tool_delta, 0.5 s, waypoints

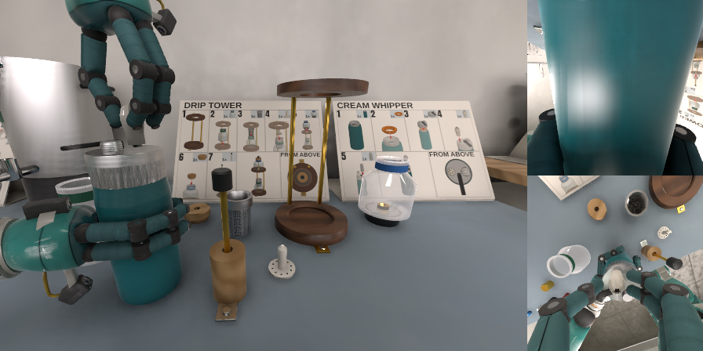R -159 1 246, 0 100 0, 93 0 -37, 31, tips 0 -25 145, 12 24 146, -12 23 146. L -122 128 246, 86 1 52, -52 -1 86, 33, tips 0 27 144, 12 -24 145, -12 -23 145. Base. Head -10 17. Camera 228, 0 30 95, 100 0 0

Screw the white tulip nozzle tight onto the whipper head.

R500500500500500493488t500508500i500492500m500492500 L500500500500500500484t500475490i500509498m500510499 B500500500 E500500
